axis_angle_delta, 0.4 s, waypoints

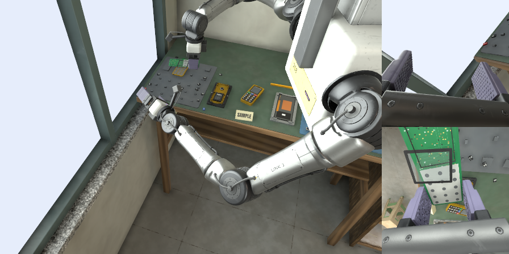R 374 -369 1046, 0 0 -100, -11 -99 0, 51. L 546 -209 1001, 55 -84 1, -54 -36 -76, 94. Base. Camera 433 661 1787, -3 -67 -74, -100 4 1

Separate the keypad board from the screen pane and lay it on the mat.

right position: 0.0 0.0 0.0; gripper: 4.1
left position: -8.2 -6.4 3.8; rotation: 0.17 -0.73 -0.66 40.6
base: 0.0 0.0 0.0
